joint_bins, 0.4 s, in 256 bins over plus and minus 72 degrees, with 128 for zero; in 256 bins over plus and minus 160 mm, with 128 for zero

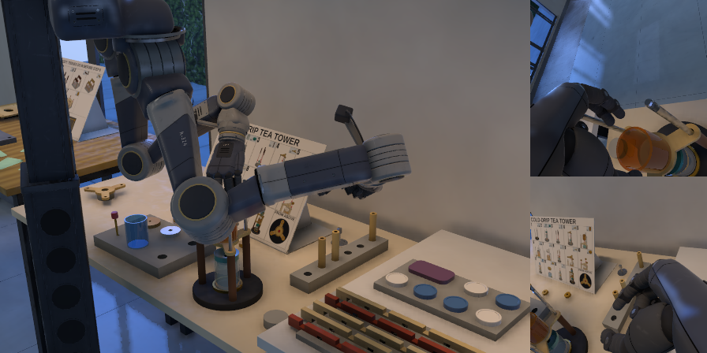R joints 78 51 -59 75 104 -105 -21, 384 -322 323, -44 63 -64, 82 57 0, 13, tips 15 27 124, 16 67 125, 6 43 74, -10 40 66, -21 39 59. L joints -65 15 25 106 32 -109 -73, 235 -95 224, 5 -4 -100, 58 82 0, 62, tips 15 -8 124, 24 -85 126, 6 -85 125, -10 -40 66, -22 -40 58. Torso joints 662. Base. Camera -110 -1365 772, 31 89 -35, 94 -34 -2

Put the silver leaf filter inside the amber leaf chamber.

128 128 128 128 128 128 128 35 128 128 128 128 128 128 128 128 128 128 128 128 128 128 128 147 137 108 138 132 118 149 165 128 128 128 128 128 128 128 128 128 128 128 128 129 129 129 129 128 128 128
